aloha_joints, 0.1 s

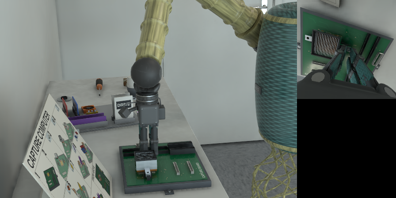R joints 129 -10 52 92 -42 -54 72, 628 274 59, 0 0 -100, -1 -100 0, 15. Torso joints 521. Camera 767 1522 626, -11 -94 -31, -99 12 -3
[2.256, -0.177, 0.904, 1.610, -0.738, -0.938, 1.264, 0.13, 0.521]

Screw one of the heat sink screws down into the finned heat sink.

[2.249, -0.168, 0.913, 1.612, -0.753, -0.945, 1.210, 0.20, 0.521]
